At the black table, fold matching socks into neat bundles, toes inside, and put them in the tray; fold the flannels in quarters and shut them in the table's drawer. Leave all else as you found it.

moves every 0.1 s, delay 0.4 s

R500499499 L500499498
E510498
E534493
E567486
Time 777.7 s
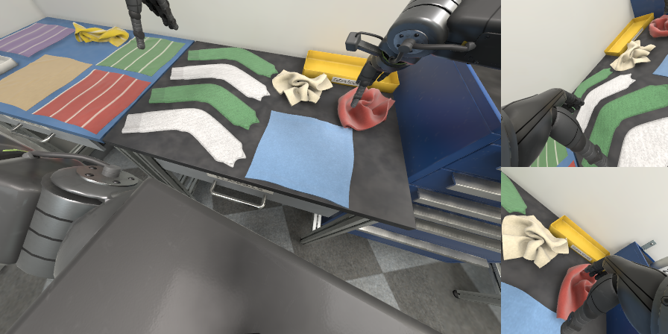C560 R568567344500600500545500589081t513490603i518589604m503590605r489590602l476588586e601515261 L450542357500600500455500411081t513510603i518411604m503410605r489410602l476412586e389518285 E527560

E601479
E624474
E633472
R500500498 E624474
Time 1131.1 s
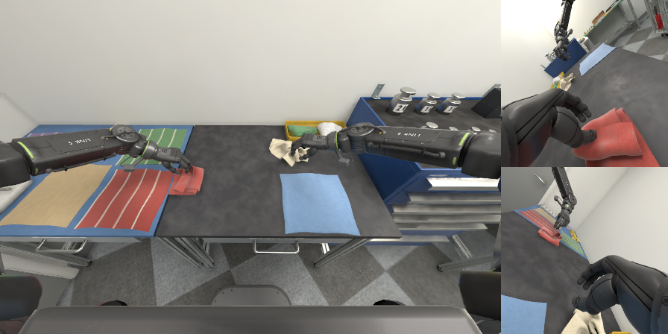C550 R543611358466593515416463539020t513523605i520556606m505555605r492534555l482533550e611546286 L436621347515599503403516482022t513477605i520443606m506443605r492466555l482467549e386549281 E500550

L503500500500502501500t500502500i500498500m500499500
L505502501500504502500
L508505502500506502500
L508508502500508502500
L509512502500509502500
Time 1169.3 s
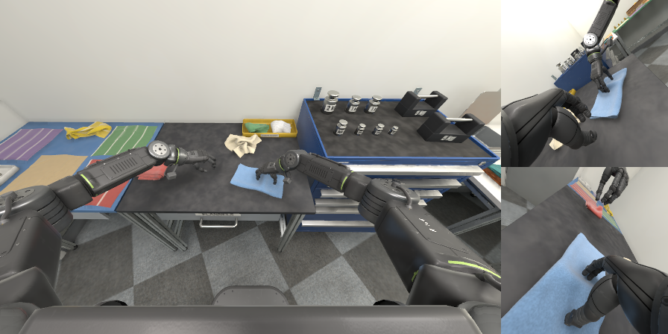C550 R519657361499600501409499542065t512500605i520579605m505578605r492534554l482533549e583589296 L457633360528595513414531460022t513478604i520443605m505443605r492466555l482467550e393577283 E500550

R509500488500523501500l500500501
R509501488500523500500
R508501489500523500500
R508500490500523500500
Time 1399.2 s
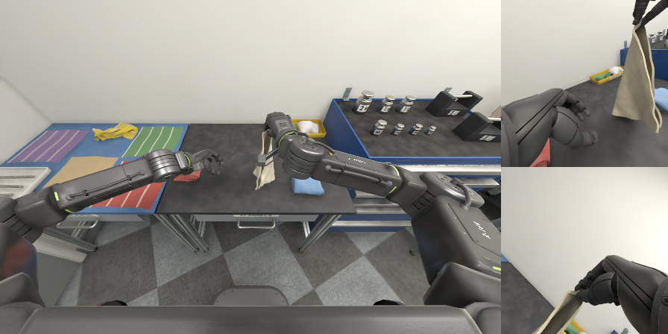C550 R513580356485574565484433573000t512533605i519541605m507544607r491536547l481535543e597578293 L474615342550586511499513401027t513480604i520441605m505441605r492466555l482467550e387576275 E500550

L526508482500479492500
L526508485500479492500e533535507
L525508488500480492500
L522507491501482492500
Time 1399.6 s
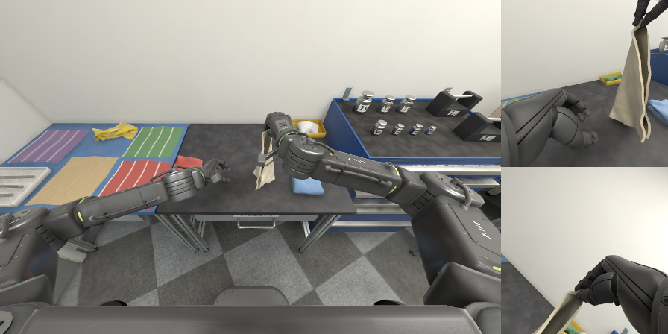C550 R513580356485574565484433573000t512533605i519541605m507544607r491536547l481535543e597578293 L483617337554581523523512404027t513480604i520441605m505441605r492466555l482467550e393587275 E500550

L525504494502486491500e544552478
L519505496503486491500e556570448
L515507496503485491500e560569438
L510509496504484491500e555552444
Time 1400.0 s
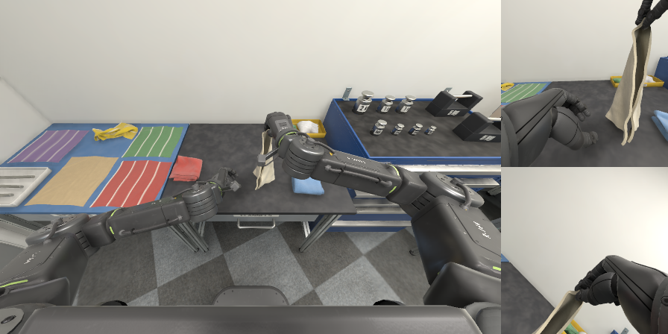C550 R513580356485574565484433573000t512533605i519541605m507544607r491536547l481535543e597578293 L490619333555576535545509411027t513480604i520441605m505441605r492466555l482467550e403598277 E500550

L512509497505484491500e549535456
L514508498505485491500e546526463
L515507498505486491500e543519468
L514506497505487491500e536514475
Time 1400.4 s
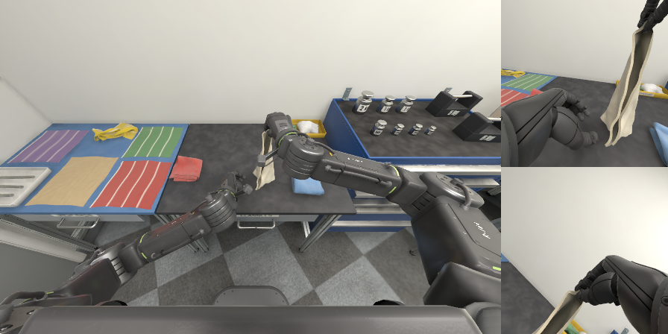C550 R513581356485574565484433573000t512533605i519541605m507544607r491536547l481535543e597578294 L496621333556569546559506419027t513480604i520441605m505441605r492466555l482467550e420618262 E500550

L513505497505488492500e531510480
L512505498504489492500e530508481
L510505498503490493500e530506481
L508503498503492494500e526504483
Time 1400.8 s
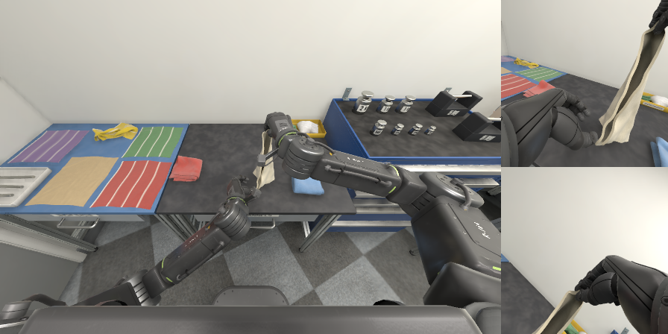C550 R513581356485574565484433573000t512533605i519541605m507544607r491536547l481535543e597578293 L500623333555561557570504429027t513480604i520441605m505441605r492466555l482467550e434625251 E500550

L505502498
L502501499501497498500
hold
hold
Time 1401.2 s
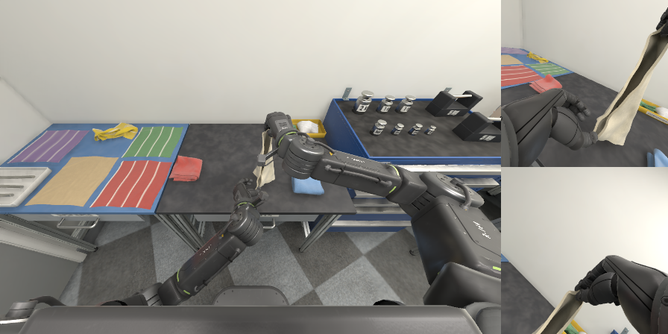C550 R513580356485574565484433573000t512533605i519541605m507544607r491536547l481535543e597578293 L503624333552555566578501437027t513480604i520441605m505441605r492466555l482467550e444627245 E500550

hold
hold
hold
hold
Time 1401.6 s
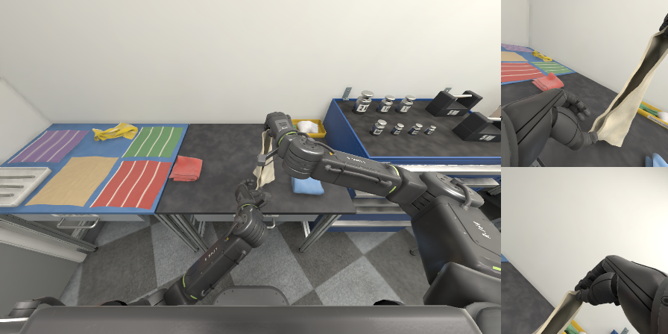C550 R513580356485574565484433573000t512533605i519541605m507544607r491536547l481535543e597578294 L504625333551553567580500440027t513480604i520441605m505441605r492466555l482467550e446628244 E500550

L498499499
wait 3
L498500501
L497500503
L496500506
L496500507
L496501508
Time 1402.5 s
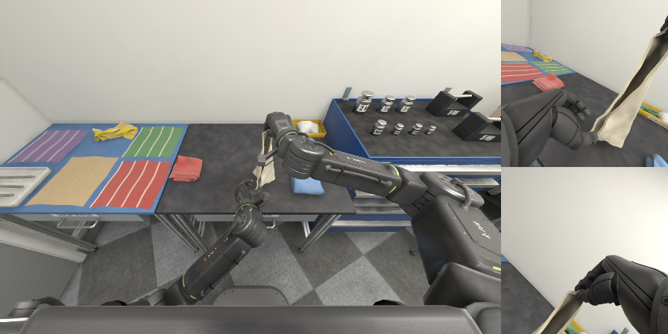C550 R513580356485574565484433573000t512533605i519541605m507544607r491536547l481535543e597578294 L504625333551553567580500440027t513480604i520441605m505441605r492466555l482467550e446628243 E500550

L497501509
L498502510
L499503511
L499504511
